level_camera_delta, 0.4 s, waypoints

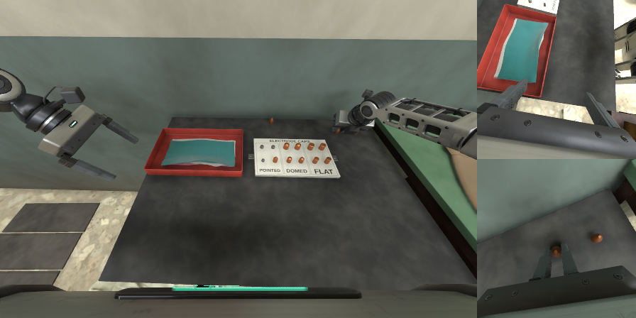R 410 439 496, 10 86 50, 98 0 -20, 19. L -296 313 254, 57 82 -3, -6 0 -100, 109. Base. Head 0 52. Camera 459, 0 79 61, 100 0 0

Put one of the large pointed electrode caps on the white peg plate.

R500494500500500500481 L500500500 E500499
